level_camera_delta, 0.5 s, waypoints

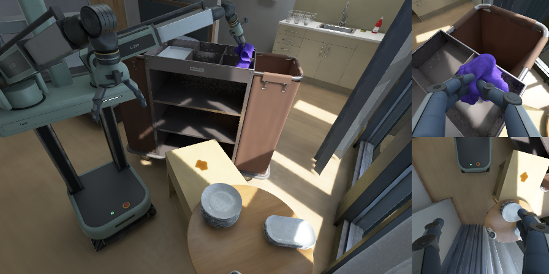R -245 362 551, 0 100 0, 76 0 65, 126, tips 0 -75 146, 12 74 147, -12 74 147. L 250 367 1332, 51 80 33, 40 12 -91, 3, tips 0 0 143, 12 -17 145, -12 -23 145. Camera 1594, 4 64 76, 100 -6 0

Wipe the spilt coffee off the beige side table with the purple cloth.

R500500500500500500500 L457402422495517513497t500476483i500522491m500519494
